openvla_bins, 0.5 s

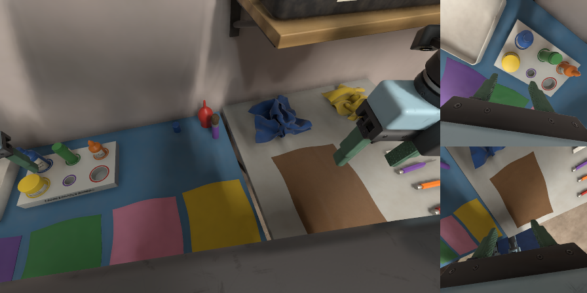R 222 16 287, 0 55 84, 100 1 0, 70. L -447 62 411, -4 53 84, 84 -44 32, 66. Base. Head -8 56. Camera 478, 0 -56 -83

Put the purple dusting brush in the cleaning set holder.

128 128 128 128 128 128 163 192 113 126 156 134 161 134 128 128 128 128 128
